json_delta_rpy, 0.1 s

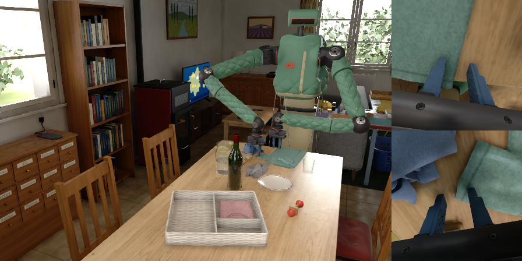R 620 -137 18, 0 0 -100, 8 100 0, 32. L 419 -44 17, 0 1 -100, -8 -100 -1, 32. Base. Camera 2613 394 811, -86 -42 -30, -44 90 0

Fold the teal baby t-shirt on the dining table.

{"right": {"position": {"x": -0.4, "y": -0.2, "z": -1.3}}, "left": {"position": {"x": -0.1, "y": -0.1, "z": -0.5}}}
